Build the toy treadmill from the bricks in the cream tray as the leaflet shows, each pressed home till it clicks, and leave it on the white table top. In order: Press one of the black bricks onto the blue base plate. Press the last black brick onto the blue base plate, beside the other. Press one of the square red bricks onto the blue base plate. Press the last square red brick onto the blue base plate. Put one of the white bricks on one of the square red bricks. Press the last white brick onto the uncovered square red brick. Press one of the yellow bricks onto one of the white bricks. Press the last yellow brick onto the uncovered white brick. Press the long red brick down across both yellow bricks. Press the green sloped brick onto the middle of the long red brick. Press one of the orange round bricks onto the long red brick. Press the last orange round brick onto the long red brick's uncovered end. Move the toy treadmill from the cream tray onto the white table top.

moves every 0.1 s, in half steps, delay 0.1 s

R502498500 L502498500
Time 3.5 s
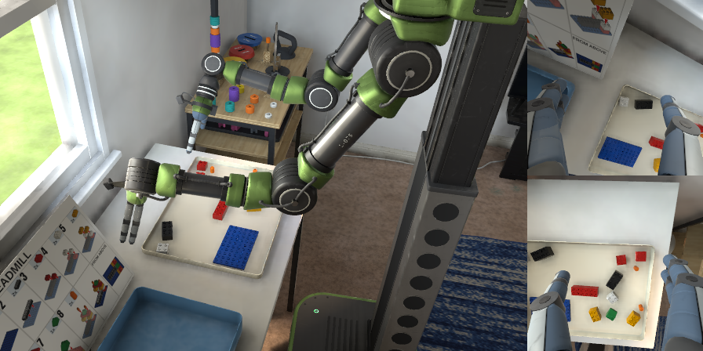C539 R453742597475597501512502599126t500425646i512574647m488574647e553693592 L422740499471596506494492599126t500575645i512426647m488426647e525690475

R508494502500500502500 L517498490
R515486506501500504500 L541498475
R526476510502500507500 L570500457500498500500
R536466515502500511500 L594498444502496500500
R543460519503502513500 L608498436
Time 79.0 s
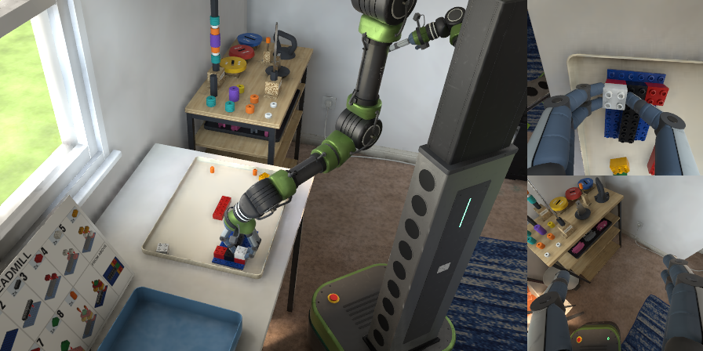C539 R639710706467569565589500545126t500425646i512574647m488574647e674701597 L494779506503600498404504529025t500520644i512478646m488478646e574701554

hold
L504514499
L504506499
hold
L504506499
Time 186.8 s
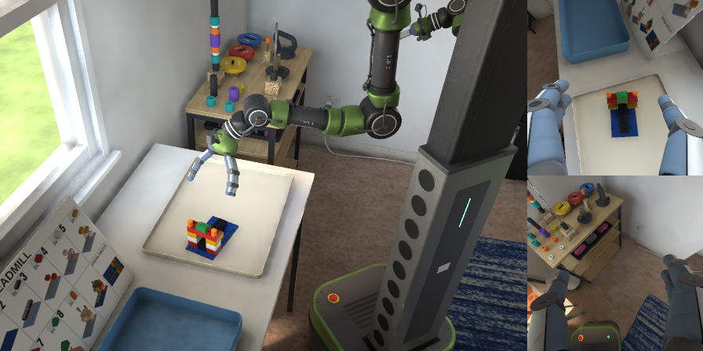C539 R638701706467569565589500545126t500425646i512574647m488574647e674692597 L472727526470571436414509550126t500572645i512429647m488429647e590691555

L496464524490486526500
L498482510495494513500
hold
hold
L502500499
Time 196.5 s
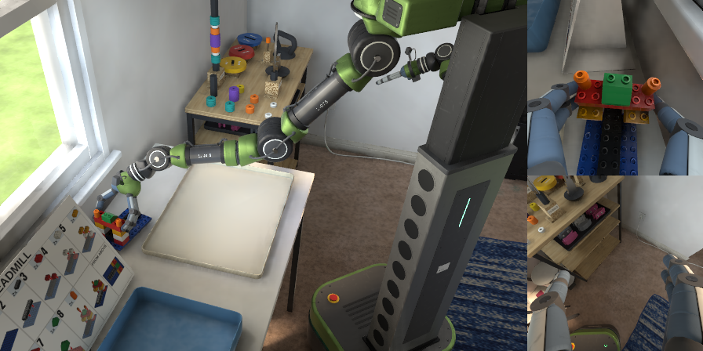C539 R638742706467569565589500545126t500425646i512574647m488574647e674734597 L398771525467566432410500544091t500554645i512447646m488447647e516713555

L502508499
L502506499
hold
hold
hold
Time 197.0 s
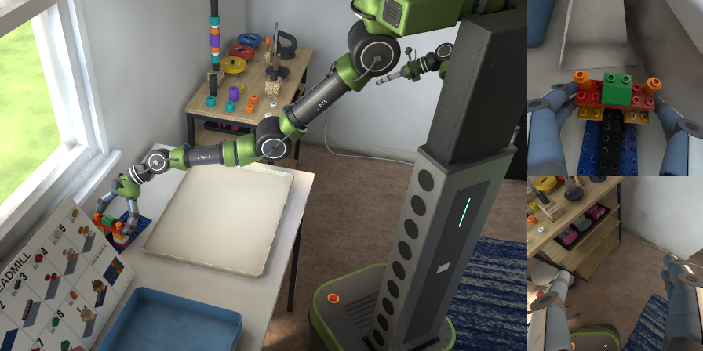C539 R638742706467569565589500545126t500425646i512574647m488574647e674734597 L398773525467567433410499544091t500554645i512446646m488446647e515713554

Lt500489501i500509501m500508501
Lt500496500i500503500m500503500
Lt500501500i500499500m500499500
Lt500502500i500498500m500498500
Lt500503500i500497500m500497500
Lt500504500i500496500m500496500
Lt500511500i500489500m500489500
Lt500516500i500484500m500483500
Lm500486500
Li500492500m500493500
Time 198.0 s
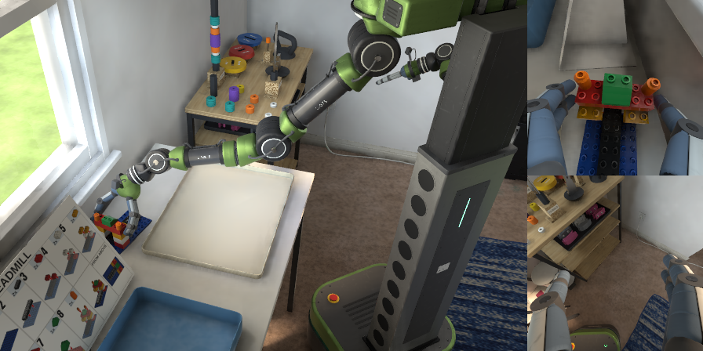C539 R638742706467569565589500545126t500425646i512574647m488574647e674734597 L398773525467567433410499544122t500570645i512431646m488430647e515713554

hold
hold
L504496501
L511484515
L518466529
L526442547
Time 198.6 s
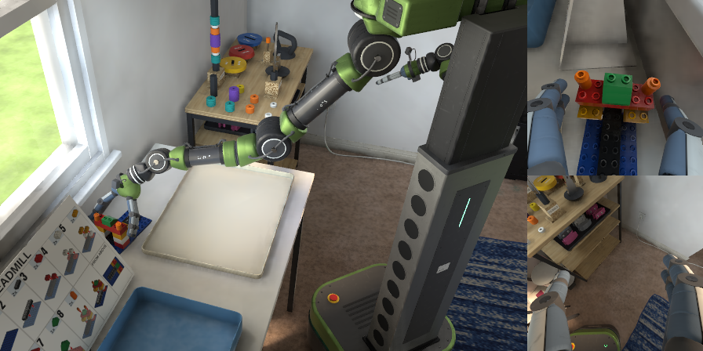C539 R638742705467569565589500545126t500425646i512574647m488574647e674734597 L398772526467567433410499543126t500574645i512427646m488427647e518714555

L531420557
L534404562
L532398561
L531396559
L530400555
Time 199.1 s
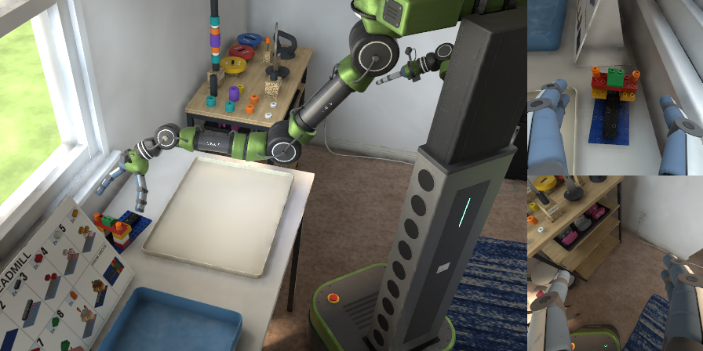C539 R638742706468569565589500545126t500425646i512574647m488574647e674734597 L405754539467567433410499544126t500574645i512427646m488427647e525720560

L526412547
L520430536
L514458520
L508478508
hold
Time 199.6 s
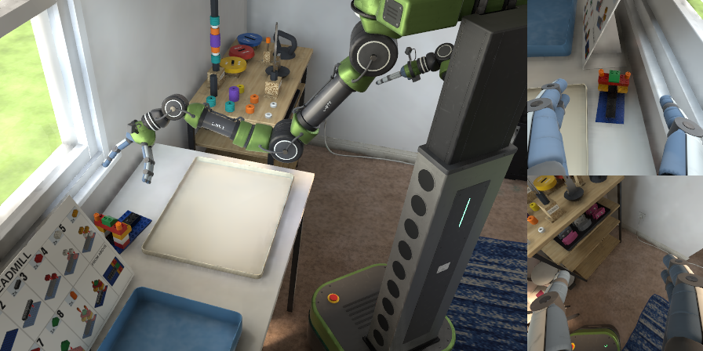C539 R638742706467569565589500545126t500425646i512574647m488574647e674734597 L409739547467567433410499544126t500574645i512427646m488427647e526720563

hold
hold
hold
L502498499
hold
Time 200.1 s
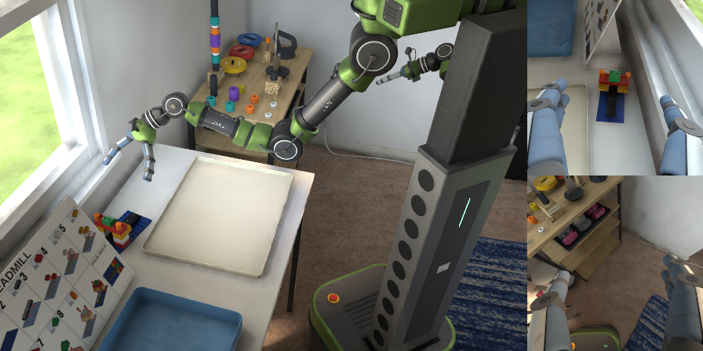C539 R638742706467569565589500545126t500425646i512574647m488574647e674734597 L409738547467567433410499544126t500574645i512427646m488427647e526720563

hold
hold
hold
hold
hold
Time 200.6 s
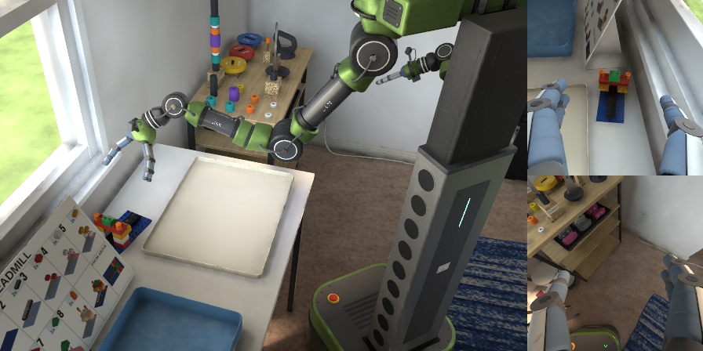C539 R638742706467569565589500545126t500425646i512574647m488574647e674734597 L409738547467567433410499544126t500574645i512427646m488427647e526720563

done
